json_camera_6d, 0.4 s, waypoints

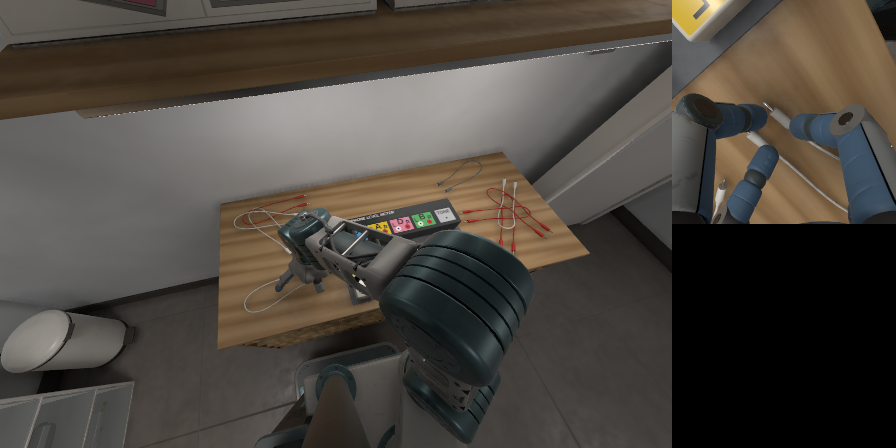R -63 148 656, 1 50 87, -93 32 -18, 120, tips 0 -33 157, 20 0 158, 0 107 151, -20 0 158. Base. Head 78 60. Camera 699, 0 -50 -87
{"arm": {"position": [-0.063, 0.148, 0.656], "rotation": [0.371, 0.804, -0.464, -0.929, 0.325, -0.180], "gripper": 0.120, "thumb": [0.000, -0.033, 0.157], "index": [0.020, 0.000, 0.158], "middle": [0.000, 0.107, 0.151], "ring": [-0.020, 0.000, 0.158]}, "base": [0.000, 0.000, 0.000], "head": [1.363, 1.048]}

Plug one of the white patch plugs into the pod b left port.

{"arm": {"position": [-0.066, 0.166, 0.686], "rotation": [0.404, 0.794, -0.455, -0.915, 0.348, -0.204], "gripper": 0.120, "thumb": [0.000, -0.032, 0.158], "index": [0.020, 0.000, 0.158], "middle": [0.000, 0.106, 0.151], "ring": [-0.020, 0.000, 0.157]}, "base": [0.000, 0.000, 0.000], "head": [1.362, 1.048]}
